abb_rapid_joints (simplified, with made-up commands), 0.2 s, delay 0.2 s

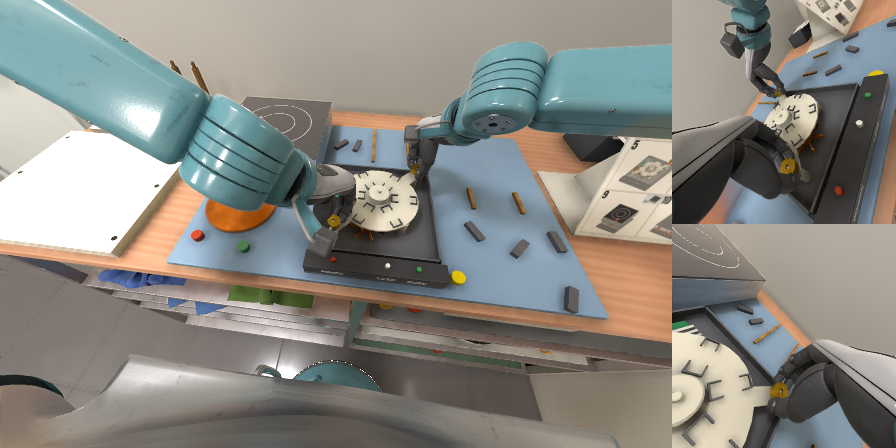R joints 118 35 -106 111 65 -69 78, 548 -111 76, -1 0 -100, 100 10 -1, 18, tips 14 30 124, 24 63 125, 6 63 125. L joints 136 27 -117 139 63 -57 94, 391 44 78, 0 0 -100, -88 47 0, 19, tips 14 -30 124, 24 -64 125, 7 -64 125. Torso joints 237. Base. Camera 169 10 390, 57 7 -82, 13 -99 0
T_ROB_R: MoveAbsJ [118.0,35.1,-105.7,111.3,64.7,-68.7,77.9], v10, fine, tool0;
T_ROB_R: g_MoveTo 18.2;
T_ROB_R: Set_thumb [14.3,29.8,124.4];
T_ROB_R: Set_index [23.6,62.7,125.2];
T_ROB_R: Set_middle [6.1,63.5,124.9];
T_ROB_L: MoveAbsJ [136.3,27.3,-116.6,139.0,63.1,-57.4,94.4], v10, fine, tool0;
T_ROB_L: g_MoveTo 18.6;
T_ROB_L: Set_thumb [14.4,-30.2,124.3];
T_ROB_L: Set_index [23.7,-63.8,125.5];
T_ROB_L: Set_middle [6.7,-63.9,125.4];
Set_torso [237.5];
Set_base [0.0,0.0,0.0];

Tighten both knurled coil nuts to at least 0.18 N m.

T_ROB_R: MoveAbsJ [117.4,23.1,-105.2,104.0,68.4,-91.1,111.1], v300, fine, tool0;
T_ROB_R: g_MoveTo 3.6;
T_ROB_R: Set_thumb [17.0,41.7,120.5];
T_ROB_R: Set_index [22.7,58.2,124.0];
T_ROB_R: Set_middle [6.1,58.7,123.2];
T_ROB_L: MoveAbsJ [137.8,34.5,-123.7,132.1,82.4,-30.5,38.2], v150, fine, tool0;
T_ROB_L: g_MoveTo 3.0;
T_ROB_L: Set_thumb [15.2,-41.4,121.3];
T_ROB_L: Set_index [22.7,-59.8,123.5];
T_ROB_L: Set_middle [5.7,-56.9,122.4];
Set_torso [238.5];
Set_base [-0.1,0.0,0.0];
